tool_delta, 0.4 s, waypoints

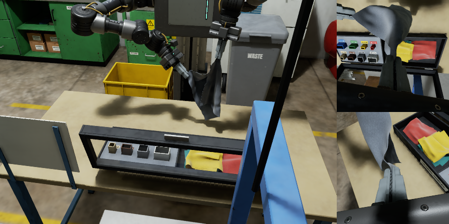R 78 618 1110, 68 61 -41, -51 -1 -86, 2. L 199 490 1040, -18 97 -14, 91 11 -41, 2. Base. Camera 884, 0 60 80, 100 0 0

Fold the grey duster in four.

R502518476507489495498 L500499505493497474499 B500500500
